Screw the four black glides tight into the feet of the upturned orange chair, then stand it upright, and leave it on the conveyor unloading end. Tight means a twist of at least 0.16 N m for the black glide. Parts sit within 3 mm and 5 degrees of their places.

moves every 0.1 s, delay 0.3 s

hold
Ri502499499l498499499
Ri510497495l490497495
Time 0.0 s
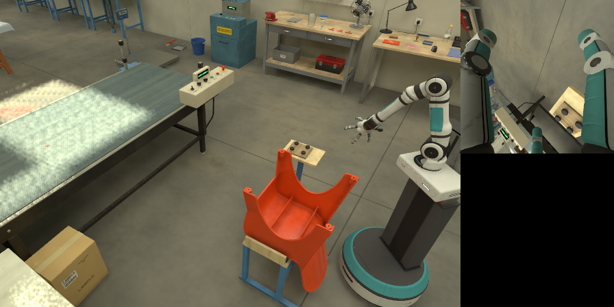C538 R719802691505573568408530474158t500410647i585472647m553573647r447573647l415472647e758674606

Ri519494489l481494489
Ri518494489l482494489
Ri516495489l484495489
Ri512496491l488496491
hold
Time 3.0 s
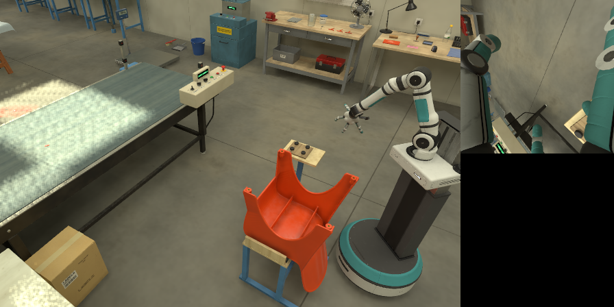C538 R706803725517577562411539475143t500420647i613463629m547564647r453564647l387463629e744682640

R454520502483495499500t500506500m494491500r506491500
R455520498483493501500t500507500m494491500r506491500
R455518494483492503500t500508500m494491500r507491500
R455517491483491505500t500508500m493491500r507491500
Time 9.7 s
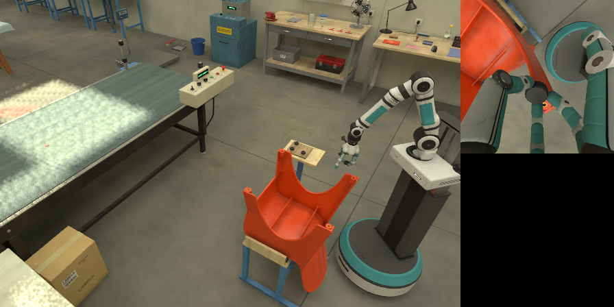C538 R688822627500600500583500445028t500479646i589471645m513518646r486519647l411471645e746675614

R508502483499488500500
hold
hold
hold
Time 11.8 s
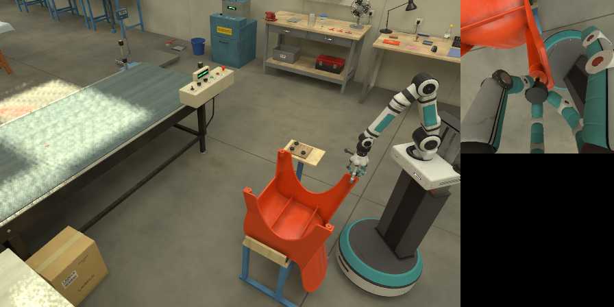C538 R695828613500600500597500476028t500479646i589471645m513518646r486519647l411471645e743676610

R501505501
R501505501
R501505501m492491494r507489494
R501505501
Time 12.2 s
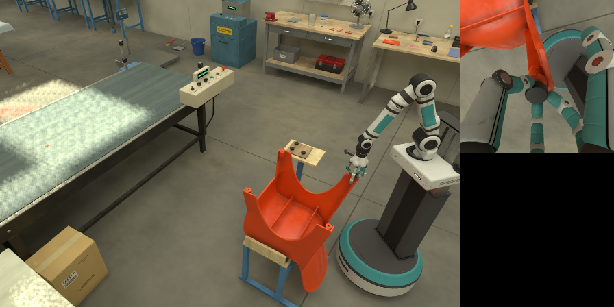C538 R695830614500600500597500475028t500479646i589471645m513518646r486519647l411471645e741677611

R501505501
R501505501
R501504500
hold
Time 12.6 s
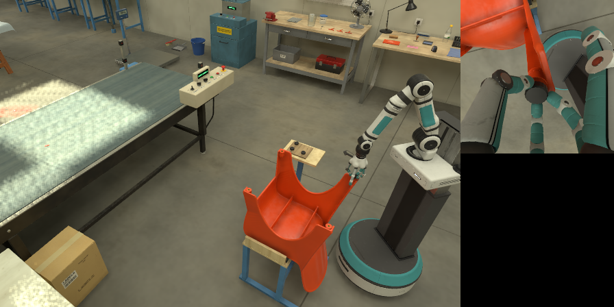C538 R695833614500600500597500475028t500478646i589471645m512518646r486519647l411471645e739678611

hold
R501501501500522500500
R501501500500544500500
R501501500500552500500
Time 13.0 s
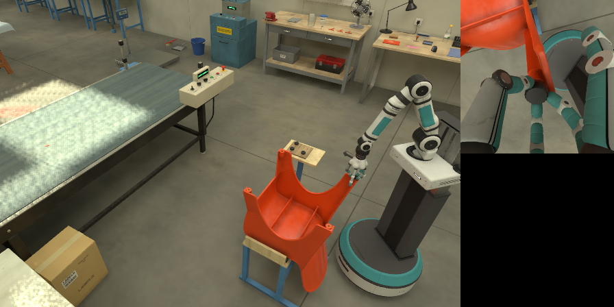C538 R695834614500600500597500475028t500479646i589471645m512518646r485519647l411471645e737679611

R501501500500553500500
R500501500500554500500
R500501500500554500500
R500501500500553500500
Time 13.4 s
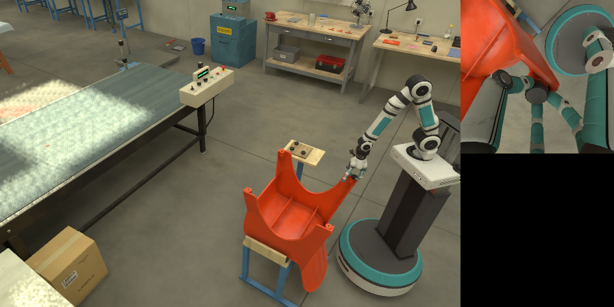C538 R695834614500600500558500419028t500479646i589471645m512518646r486519646l411471645e737679611

R500500500500553500500
R500500500500554500500
R500501500500554500500
R500501500500553500500
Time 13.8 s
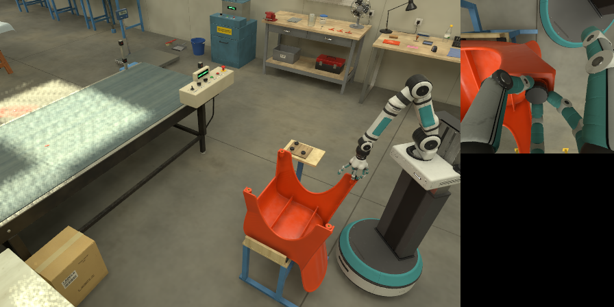C538 R695834613500600500483500401028t500479646i589471645m513518646r486519646l411471645e737679611

R500500501500553500500
R500501501500553500500
R500501501499553500500
R501500501499553500500
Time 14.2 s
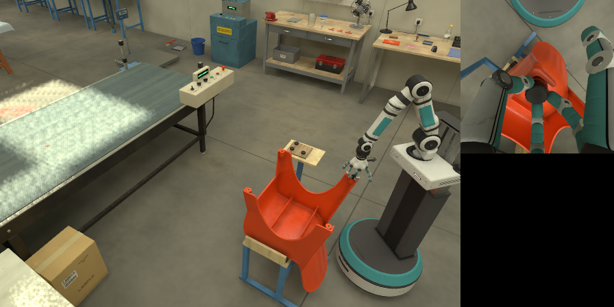C538 R695834613500600500418500443028t500479646i589471645m513518646r486519646l411471645e737679610

R501501501500553500500
R501501501500553500500
R501500501500553500500
R501501501500554500500
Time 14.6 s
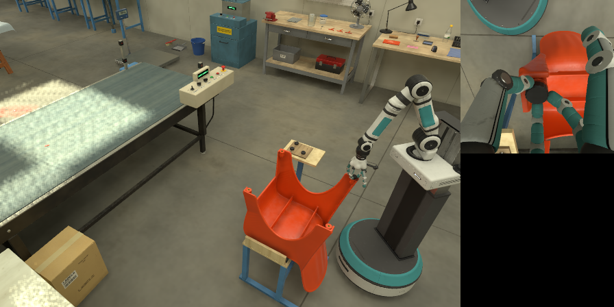C538 R695834613500600500402500518028t500479646i589471645m513518646r486519646l411471645e737679610

R502501501500554500500
R502500501500553500500
R502501501500553500500
R502501501500553500500
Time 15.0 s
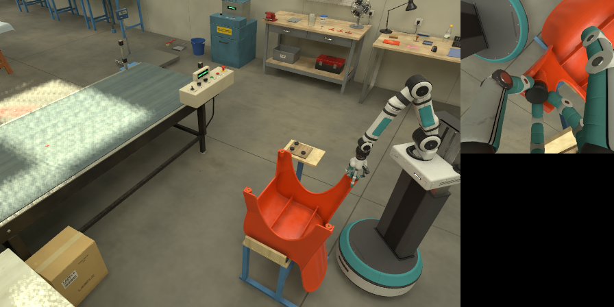C538 R695834613500600500444500583028t500479646i589471645m513518646r486519646l411471645e737679610

R502500501500553500500
R502501501500553500500
R503501501500553500500
R503500500500553500500
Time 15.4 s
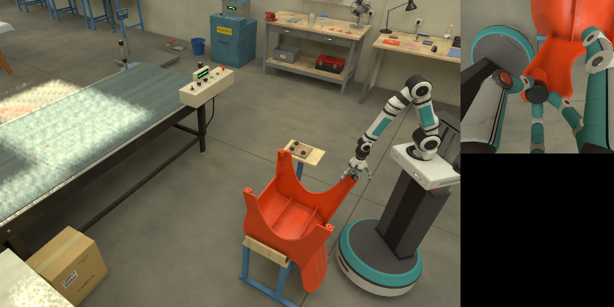C538 R695834613500600500519500598028t500479646i589471645m513518646r486519646l411471645e737679610

R502501500500553500500
R502501500500553500500
R502500500500550500500
R502501500500531500500
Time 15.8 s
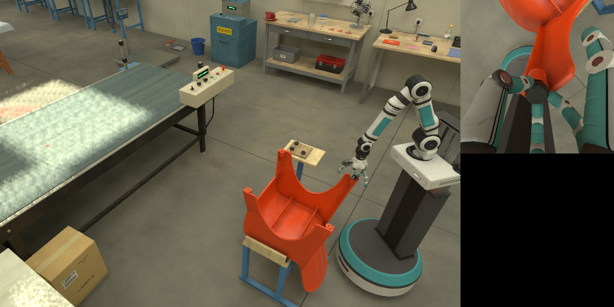C538 R695834613500600500583500555028t500479646i589471645m513518646r487519646l411471645e737679611

R502501500500511500500
hold
hold
R501499500500500500500t500512494m491492494r506488494
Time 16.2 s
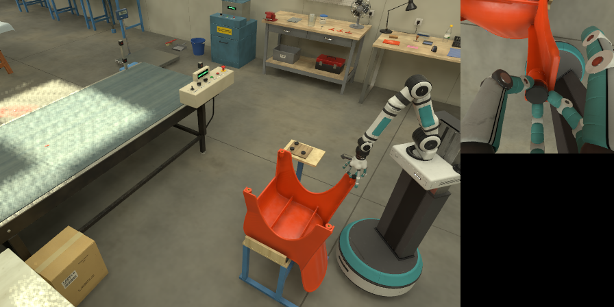C538 R695834613500600500599500511028t500479646i589471645m513518646r487519646l411471645e737679611

hold
hold
hold
hold
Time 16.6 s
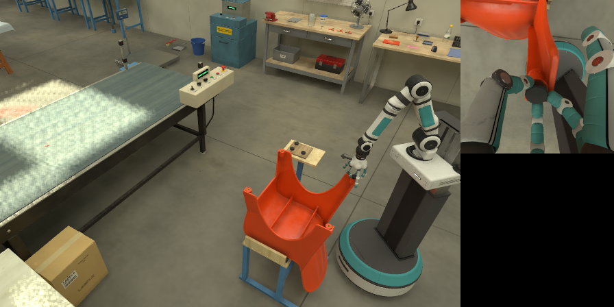C538 R695834614500600500599500510028t500479646i589471645m513518646r486519646l411471645e737679611

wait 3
Rt500511494m492492495r506489494
R501500500500499500500t500505498m496496498r503495498
R502501499500496500500t500501500m500501500r500500501
R502500499500489500500t500499500r500501500
R502499499500481499500m500501500r499501500
R501498500500467499500t500500499m500501499
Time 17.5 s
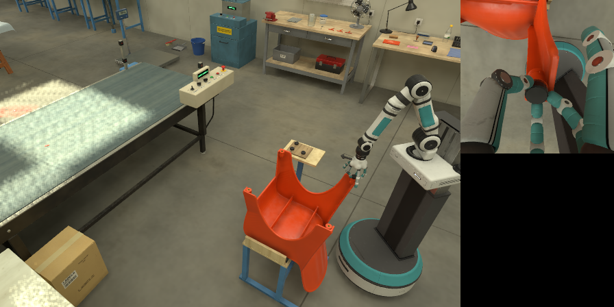C538 R695834613500600500599500513030t500478647i589471645m513518646r486519647l411471645e737679611

R501498500500454500500t500499499i502499499m501501500r499502500l498500499
R501497501499449500500t500496500i504499498m504503500r497504500l496499498
R501497501499448500500t500495500i513496493m504504500r498503500l489496494
R500498501500447500500i516495490m503503500l487495492
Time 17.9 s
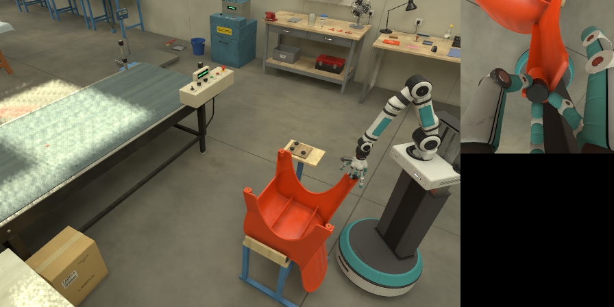C538 R695834613500600501583499556033t500476646i589471645m514521646r485520647l410471645e737679610

R501499500500447500500i514495490m501501500l485495490
R501500500500448500500i511496491l487496491
R501500501500448500500i508497494l491497493
R501499501500448500500i505498496
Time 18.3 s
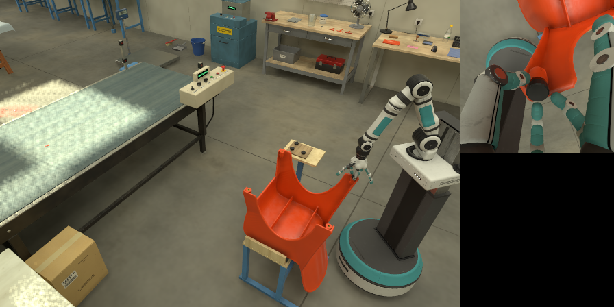C538 R695833613500600500519500598042t500471646i604466636m517524646r483523647l397466637e738678610

R500499501499448500500l498499498
R500499501499448500500i501500499
R501500501500448500500l499500499
R501500500500448500500
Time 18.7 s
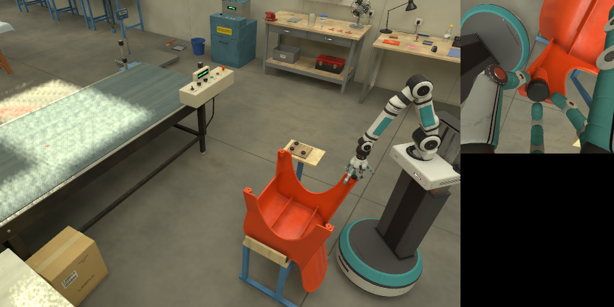C538 R695833613500600500444500583042t500471646i612463630m517523646r483523647l388463630e738678610

R501499500500448500500
R500499501500447500500
R501499501500447500500
R501500501500448500500
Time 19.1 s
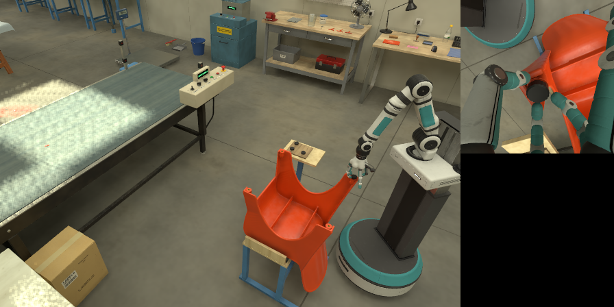C538 R695833613500600500402500520042t500471646i613464629m517523646r483523647l388463629e738678610

R501500500500448500500
R501500500500448500500
R500499501500448500500
R501500501500448500500
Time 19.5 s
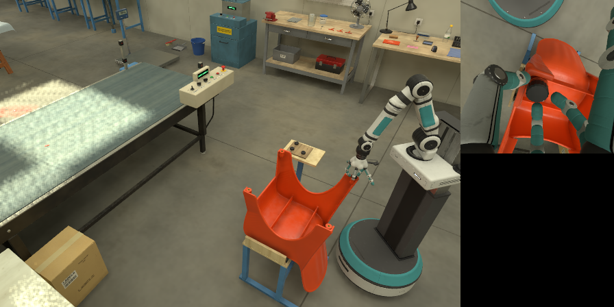C538 R695833613500600500417500445042t500471646i613464629m517523646r483523647l387463629e738678610

R501500501500448500500
R501500500500448500500
R500500500500448500500
R501500501500448500500
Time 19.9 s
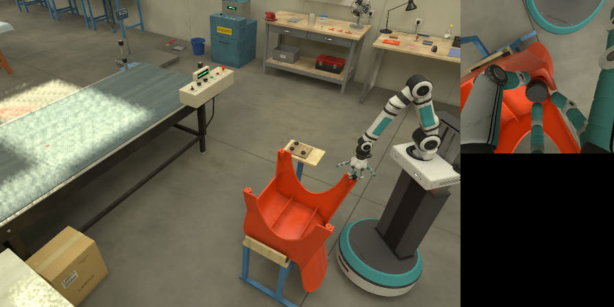C538 R695834613500600500480500402042t500471646i613464629m517523646r483523647l387463629e738679610

R501500501500447500500
R501500501500447500500
R501500500500448500500
R501500500500448500500
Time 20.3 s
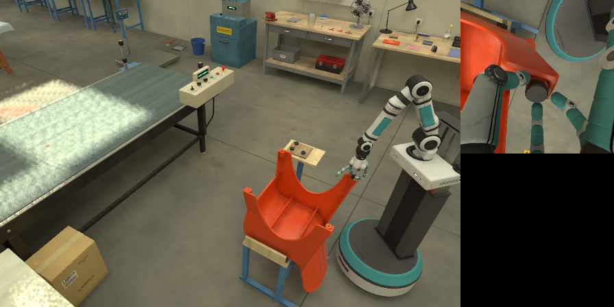C538 R695834613500600500555500416042t500471646i613464629m517523646r483523647l387463629e738679610

R501499501499462500500
R501499501499483500500
R500499501500496500500
hold
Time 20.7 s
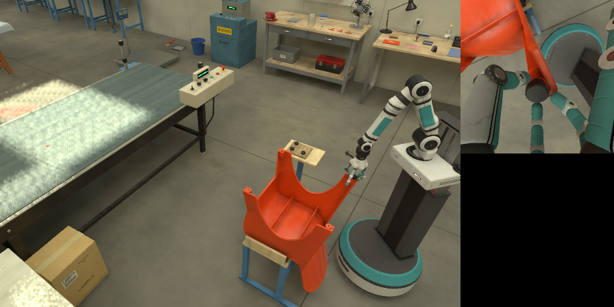C538 R695834613500600500595500468042t500471646i613464629m517523646r483523647l387463629e737679610

hold
Rr501500500
Rt500503500m498497500r503497500
Rt500505500m497496500r503496500
R502500500500501500500r503495500
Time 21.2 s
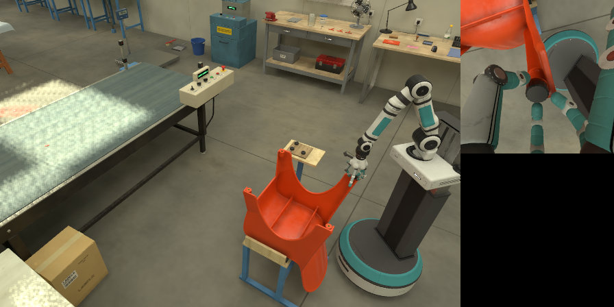C538 R695834613501600500597500476042t500471646i613464629m517523646r483523647l387463629e737679610

R501500500500502500500t500505500m497496500r503495500
R501499501500502501500t500502500m497496500r503495500
R501499501500503501500t500499500m497496500r501499500
R501499501500510500500t500504498i499500501m498498498r503496497
R500500501500519500500t500510496i495501504m497496497r505493496l505501504
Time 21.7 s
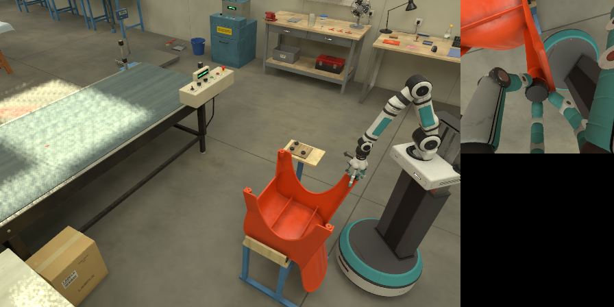C538 R695834613500600500597500474031t500476647i613464629m514519647r487519647l387463629e737679610

R500500501500533500500t500515493i494502505m494493495r507490494l506502505
R501499500500545500500i494502505m493492495r507489494l506502505
R501499501500551500500i494502505l506502505
R501499501500552500500t500512494i494502505l506502505
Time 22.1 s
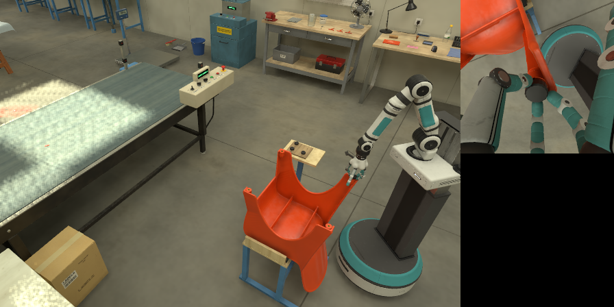C538 R695834613500600500589500454029t500477646i610464631m514518646r488518647l390464631e737679610

R501499501500552500500i494502504l506502504
R501499501500552500500i494502504r506488494l506502504
R502499501500552500500i494502504l506502504
R502499501500552500500i493502504l507502504
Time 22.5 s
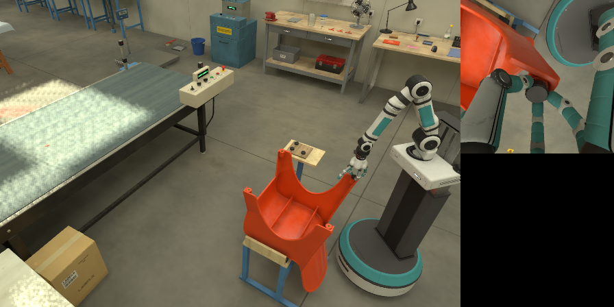C538 R695834613500600500533500406028t500477646i603467637m513518646r488518647l397466637e737679610

R502499501500553500500i493502504r507488493l507502504
R502499501500553500500i494502503l507502504
R502499501500552500500i495502502l505502503
R502499501500552500500
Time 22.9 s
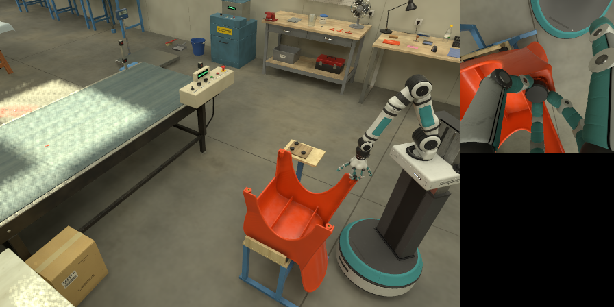C538 R695834613500600500457500410028t500477646i595469642m513518646r487518647l405469642e737679611

R502499500500552500500
R502499500500552500500
R502499501500552500500
R502499500500552500500
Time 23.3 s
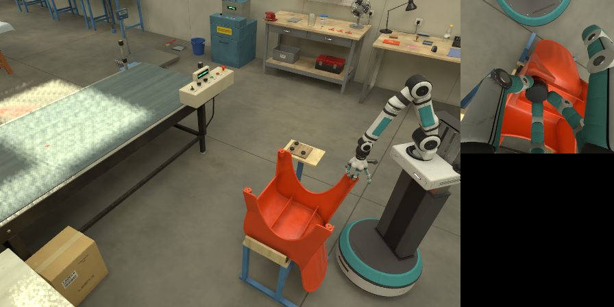C538 R695834613500600500410500457028t500478646i590471645m513518646r487518647l410471645e737679611

R502499500500552500500
R502499500499552500500
R502499500499552500500
R502499500500552500500
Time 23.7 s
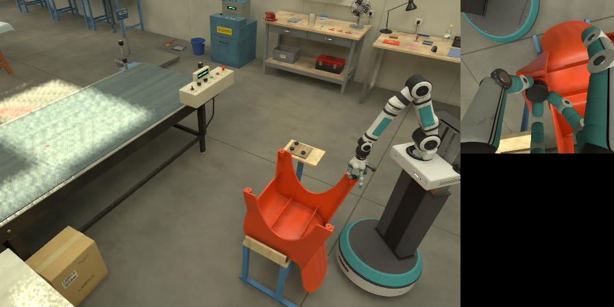C538 R695834613500600501409500542029t500478646i589471645m513518646r487518647l410471645e737679610

R502499500500552500500
R502499500500552500500
R502499500500553500500
R501499500500553500500
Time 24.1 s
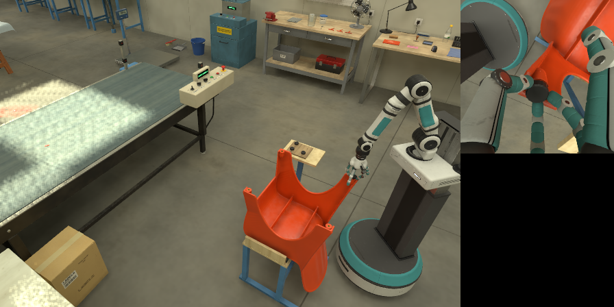C538 R695834613500600500465500594028t500478646i589471645m513518646r488518647l410471645e737679611

R501499500500552500500
R501499500500552500500m492492495r505487494
R501499500500552500500
R501499500500552500500
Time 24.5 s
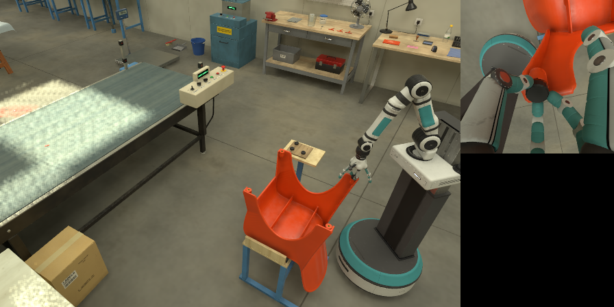C538 R695834613500600500541500591028t500478646i589471645m514518646r488518647l410471645e737679611

R501499500500552500500
R501499500500539500500
R501499500500518500500
hold
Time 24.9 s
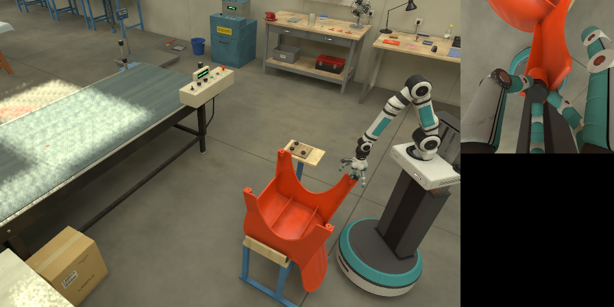C538 R695834613500600500593500536028t500477646i589471645m513518646r487518647l410471645e737679611

hold
R501499500500498500500t500508496m495495496r504491495
R501499500500496500500t500502499m498498499r501497499
R501499500500490500500t500499500m501500500r500501500
